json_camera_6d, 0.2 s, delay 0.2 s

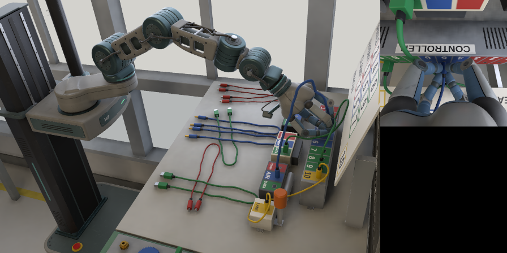R 369 3 1042, 76 64 11, 64 -77 3, 8, tips 0 -15 156, 17 0 156, 0 12 154, -11 0 153. Base. Camera 1634, -12 -80 -59
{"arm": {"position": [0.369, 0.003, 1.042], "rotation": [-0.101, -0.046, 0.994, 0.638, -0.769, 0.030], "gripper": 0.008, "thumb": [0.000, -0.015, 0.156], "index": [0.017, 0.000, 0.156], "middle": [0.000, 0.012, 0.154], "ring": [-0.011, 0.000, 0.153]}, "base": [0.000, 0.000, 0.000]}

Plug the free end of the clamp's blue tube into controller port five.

{"arm": {"position": [0.368, 0.004, 1.042], "rotation": [-0.105, -0.049, 0.993, 0.642, -0.766, 0.030], "gripper": 0.000, "thumb": [0.000, 0.009, 0.140], "index": [-0.020, 0.000, 0.129], "middle": [0.000, -0.020, 0.129], "ring": [0.019, 0.000, 0.130]}, "base": [0.000, 0.000, 0.000]}
